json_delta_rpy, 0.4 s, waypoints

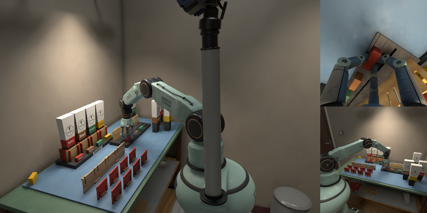R 534 -382 54, -3 0 -100, 100 0 -3, 18, tips 0 -22 147, 12 8 145, -12 8 145. Base. Camera -99 828 693, 30 -91 -29, -95 -32 1

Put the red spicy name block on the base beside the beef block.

{"arm": {"position": {"x": 0.5, "y": -0.8, "z": -1.2}, "rotation": {"roll": -0.2, "pitch": 0.0, "yaw": 0.1}, "grip": 0.18, "thumb": {"thumb_x": 0.0, "thumb_y": -5.1, "thumb_z": 0.1}, "index": {"index_x": 4.1, "index_y": 2.5, "index_z": 0.1}, "middle": {"middle_x": -3.7, "middle_y": 2.6, "middle_z": 0.2}}}
